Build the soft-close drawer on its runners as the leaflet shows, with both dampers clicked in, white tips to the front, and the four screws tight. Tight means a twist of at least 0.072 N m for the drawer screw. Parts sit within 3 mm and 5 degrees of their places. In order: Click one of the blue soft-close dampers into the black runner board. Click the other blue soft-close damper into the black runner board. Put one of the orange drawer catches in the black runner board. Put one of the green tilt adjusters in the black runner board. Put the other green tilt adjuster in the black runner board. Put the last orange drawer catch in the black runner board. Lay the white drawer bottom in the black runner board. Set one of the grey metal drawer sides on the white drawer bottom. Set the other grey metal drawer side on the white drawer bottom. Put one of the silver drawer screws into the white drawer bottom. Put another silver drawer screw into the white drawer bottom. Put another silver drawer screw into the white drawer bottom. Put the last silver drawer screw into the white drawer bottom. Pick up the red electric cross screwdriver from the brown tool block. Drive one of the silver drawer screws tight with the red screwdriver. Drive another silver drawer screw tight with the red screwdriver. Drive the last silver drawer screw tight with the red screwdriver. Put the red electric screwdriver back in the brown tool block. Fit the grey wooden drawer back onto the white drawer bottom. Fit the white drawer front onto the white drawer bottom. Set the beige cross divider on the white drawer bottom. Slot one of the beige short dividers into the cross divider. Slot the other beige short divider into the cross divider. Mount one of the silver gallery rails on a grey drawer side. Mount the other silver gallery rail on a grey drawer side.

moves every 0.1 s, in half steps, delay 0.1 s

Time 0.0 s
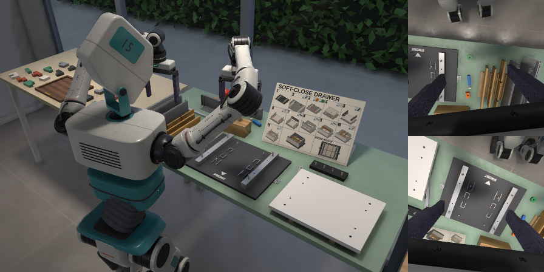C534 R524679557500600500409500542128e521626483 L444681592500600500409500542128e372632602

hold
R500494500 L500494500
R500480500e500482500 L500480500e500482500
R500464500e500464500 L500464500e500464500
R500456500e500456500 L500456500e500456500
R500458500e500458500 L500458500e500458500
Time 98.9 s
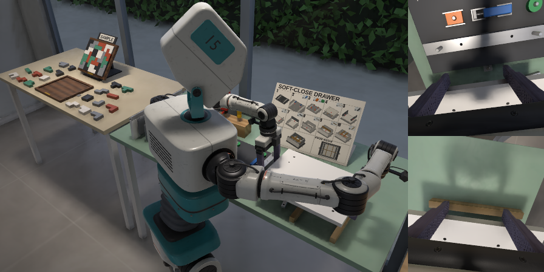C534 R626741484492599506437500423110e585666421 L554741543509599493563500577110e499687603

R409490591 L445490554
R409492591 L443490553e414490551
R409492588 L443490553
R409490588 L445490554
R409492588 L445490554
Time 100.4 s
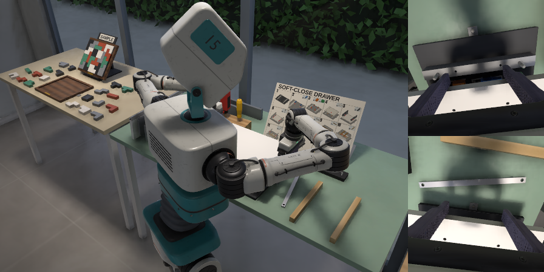C534 R569741540492600506437499422111e586663462 L496741598509599493563500578110e417672618

R447510547 L485512514
R462510533 L500514500
R472504523 L510506492
hold
hold
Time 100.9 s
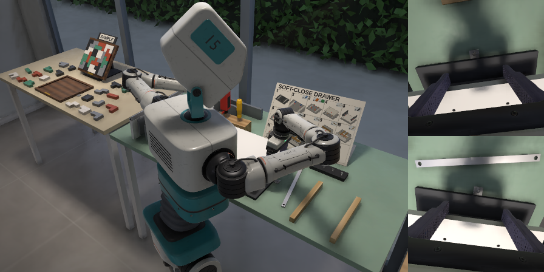C534 R561745548492599506437499422111e583665471 L488746606509599493563500578110e408667613

hold
R477498515 L516500484
R477502515e499498502 L516506484
R477502515 L516506484
R477500515 L518504485
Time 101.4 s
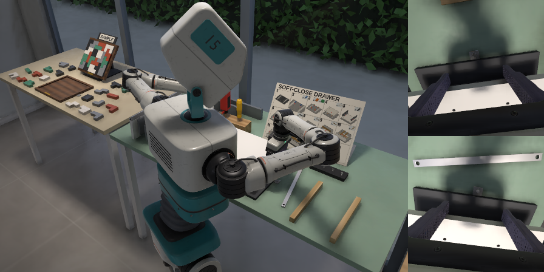C534 R561747547492599506437500422111e583665471 L488747606509599493563500578110e408667613

R477500515 L518502485
R479500516 L516502484
R479500516 L516502484
R479500516 L516500484
L518498485
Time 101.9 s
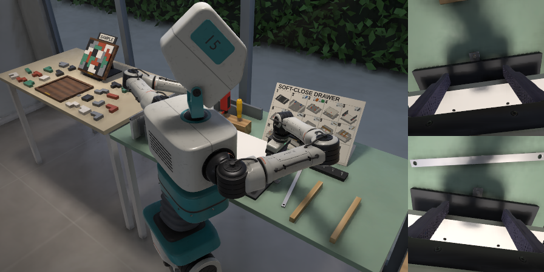C534 R561749547492599506437500422111e583666471 L488750606509599493563500578110e409668614

hold
hold
hold
R479500516 L516500484
R479508516 L516510484
R479512516 L518514485
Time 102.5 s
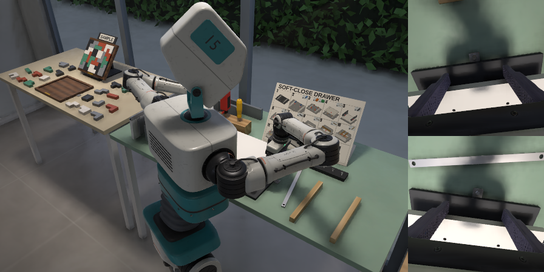C534 R561751547492599506437500422111e583667472 L488751606509599493563500578110e409668614

R479510516 L518512485
R479506516 L519508483
R479502516 L518504485
R477498515506502506500 L516502484495502492500
hold
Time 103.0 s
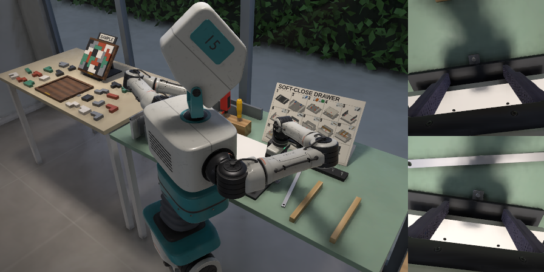C534 R561754547492599507437500422111e583669472 L488754606509599493563499578111e410669614

R479500516
hold
R480498514
R490498508 L508498491
R500494500504500505500 L500494500497500498500
R506480497 L492484505
